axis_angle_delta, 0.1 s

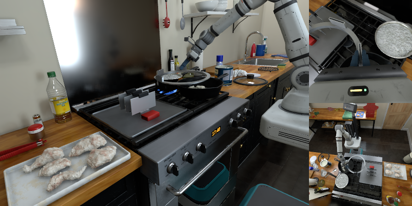R 655 142 1123, 52 41 -75, 64 -77 2, 10. Base. Camera -60 1055 1331, 69 -64 -35, -70 -71 -7

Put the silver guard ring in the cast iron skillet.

position: -2.0 -6.0 -0.9; rotation: 0.06 0.14 -0.99 4.6; gripper: 0.0
base: 0.0 0.0 0.0
